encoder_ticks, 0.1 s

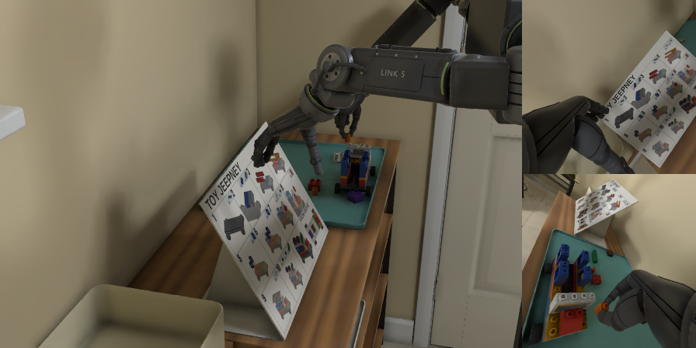R joints 36 95 -83 101 147 -20 -85, 341 -447 904, 0 1 -100, 78 62 1, 4, tips 13 29 104, 13 52 105, 6 38 54, -8 34 49, -18 34 44. L joints 117 74 -120 121 78 -49 28, 482 258 1119, 0 0 -100, -91 42 0, 81, tips 13 10 103, 18 -89 104, 3 -90 105, -11 -90 102, -24 -88 86. Torso joints 832. Base. Camera 465 1296 1570, 6 -91 -41, -100 -6 -1
2456,3134,1105,3200,3717,1817,1078,4,13,29,104,13,52,105,6,38,54,-8,34,49,-18,34,44,3382,2885,681,3430,2936,1493,2362,81,13,10,103,18,-89,104,3,-90,105,-11,-90,102,-24,-88,86,832,0,0,2048

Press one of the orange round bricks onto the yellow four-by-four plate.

2462,3097,1059,3143,3815,1814,953,0,14,36,102,14,45,103,6,38,54,-8,34,48,-17,34,45,3382,2885,681,3429,2936,1493,2361,81,13,10,103,18,-89,104,3,-90,105,-11,-90,102,-24,-88,86,832,0,0,2048
